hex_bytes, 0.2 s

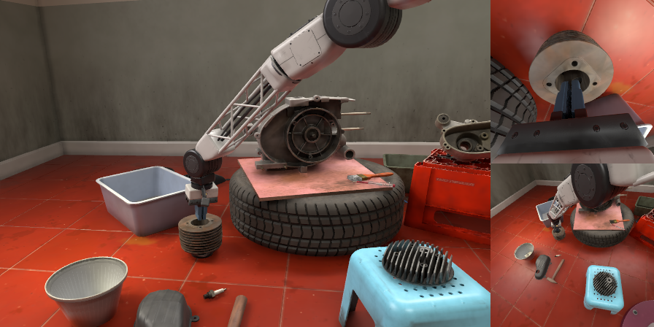R -164 498 1170, -11 99 8, -92 -7 -39, 4. Camera 643, -1 27 96, 100 3 0

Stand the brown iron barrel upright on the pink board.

7F080090F8077D77FCED1
